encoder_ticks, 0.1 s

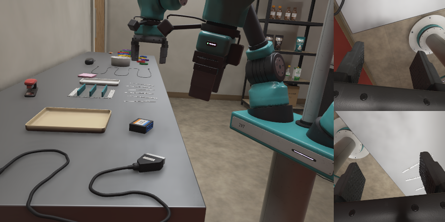R joints -14 23 109 -22 52 -17, 571 -208 1050, 5 5 -100, 71 -70 0, 84. L joints -13 30 98 -19 52 -25, 635 192 1044, 9 -10 -99, -76 -66 0, 71. Camera 953 607 1151, -47 -83 -29, -88 47 7
1885,2312,3283,1797,2638,1852,84,1896,2387,3164,1832,2638,1766,71

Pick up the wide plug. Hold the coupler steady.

1884,2334,3273,1801,2624,1763,84,1907,2408,3142,1858,2628,1637,71
